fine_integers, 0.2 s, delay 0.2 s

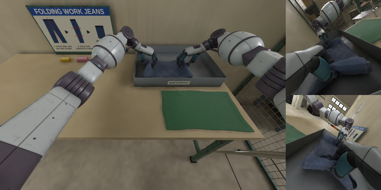R 920 -292 859, 2 27 -96, 4 96 27, 13, tips 22 45 152, 28 78 154, 6 78 154. L 925 -46 857, 0 -18 -98, -4 98 -18, 12, tips 21 -46 152, 30 -77 154, 5 -78 154. Base. Head 0 49. Camera 236 0 1312, 66 0 -75, 0 -100 0
91991,-29192,85927,648,31009,4272,1276,2181,4474,15166,2850,7765,15408,579,7813,15388,92542,-4615,85717,-597,31275,-2825,1173,2116,-4575,15198,2978,-7734,15428,542,-7841,15431,0,0,0,5,8486

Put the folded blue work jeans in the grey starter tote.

91996,-29176,85267,649,30999,4249,13,2478,7259,13997,2882,5631,14621,627,6808,14977,92548,-4431,84951,-599,31274,-2770,29,2513,-7462,13982,2915,-5694,14675,602,-6794,14989,1,14,1,0,8489
